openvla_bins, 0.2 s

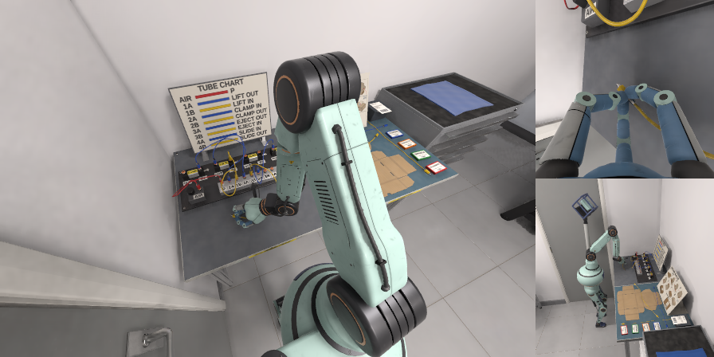R -120 148 714, -73 31 61, 66 53 53, 0, tips 0 -3 140, 10 3 143, -10 3 143. Base. Head -20 53. Camera 709, 0 -60 -80

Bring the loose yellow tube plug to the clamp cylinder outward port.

128 128 128 128 128 128 49 128 128 128 128 128 128 128 128 128 126 128 128 128 128
